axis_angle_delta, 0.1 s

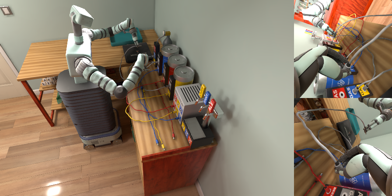R 514 -154 204, 33 2 -95, -5 100 0, 9, tips 12 27 104, 19 49 106, 4 49 104. L 512 153 251, 34 -1 -94, 0 100 -1, 10, tips 13 -27 104, 21 -49 106, 6 -50 105. Base. Camera 265 -1318 1114, 15 67 -72, 97 -22 -1

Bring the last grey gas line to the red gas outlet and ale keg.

right position: 3.8 0.3 -3.0; rotation: 0.15 -0.99 -0.06 0.7; gripper: 0.0; thumb: 0.3 2.3 -0.9; index: -0.2 -1.5 -0.6; middle: 0.0 -0.8 -0.4
left position: 3.5 -0.1 -3.1; rotation: 0.14 -0.21 -0.97 2.5; gripper: 0.0; thumb: 0.3 -2.4 -1.0; index: -0.4 1.3 -0.5; middle: -0.1 1.0 -0.5
base: 0.0 0.0 0.0
